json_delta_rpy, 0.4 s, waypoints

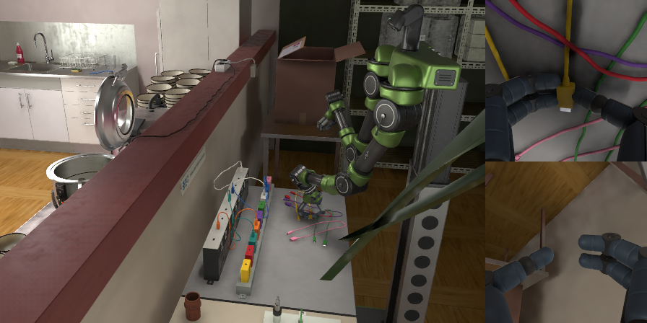R 302 -658 290, 36 -20 -91, 64 76 9, 26, tips 0 -22 130, 12 21 130, -12 21 131. L 343 -166 2, 3 0 -100, -100 6 -3, 11, tips 0 14 127, 12 -14 131, -12 -14 130. Base. Camera 362 1750 1097, 15 -91 -39, -99 -17 1

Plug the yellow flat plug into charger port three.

{"right": {"position": {"x": -0.3, "y": 0.3, "z": 0.2}, "thumb": {"thumb_x": 0.0, "thumb_y": 0.1, "thumb_z": 0.1}, "index": {"index_x": 0.0, "index_y": 0.3, "index_z": -0.1}, "middle": {"middle_x": 0.0, "middle_y": 0.5, "middle_z": 0.5}}, "left": {"position": {"x": 3.5, "y": -40.7, "z": 122.3}, "rotation": {"roll": -18.3, "pitch": -15.6, "yaw": -3.5}, "grip": 0.00, "thumb": {"thumb_x": 0.0, "thumb_y": -13.3, "thumb_z": -7.4}, "index": {"index_x": 0.0, "index_y": 13.5, "index_z": -6.9}, "middle": {"middle_x": 0.0, "middle_y": 11.7, "middle_z": -6.1}}}
